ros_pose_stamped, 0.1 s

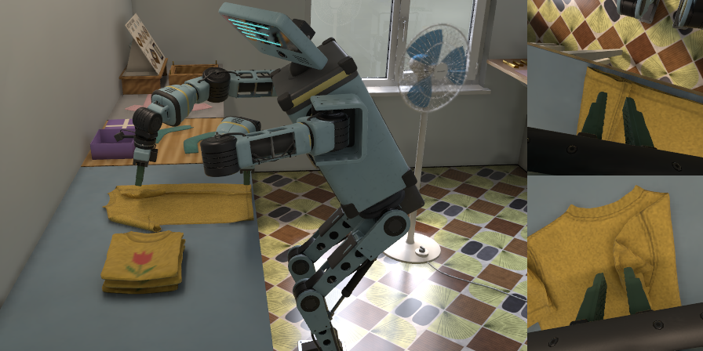R 655 26 76, 21 0 -98, 1 -100 0, 24. L 304 10 64, 1 -34 -94, 2 94 -34, 22. Base. Camera 355 1797 853, -6 -92 -40, -100 6 0
right_pose: {position: {x: 0.6549, y: 0.0263, z: 0.0755}, orientation: {x: 0.995, y: 0.003, z: 0.104, w: 0.001}}
right_gripper: {position: 0.0243}
left_pose: {position: {x: 0.3043, y: 0.0102, z: 0.0643}, orientation: {x: 0.008, y: 0.985, z: -0.173, w: 0.006}}
left_gripper: {position: 0.0222}
base: {forward: 0.0000, left: 0.0000, turn_left: 0.000}

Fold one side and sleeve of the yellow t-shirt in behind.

right_pose: {position: {x: 0.6530, y: 0.0286, z: 0.0879}, orientation: {x: 0.995, y: 0.003, z: 0.103, w: 0.001}}
left_pose: {position: {x: 0.3039, y: 0.0122, z: 0.0753}, orientation: {x: 0.009, y: 0.985, z: -0.173, w: 0.006}}
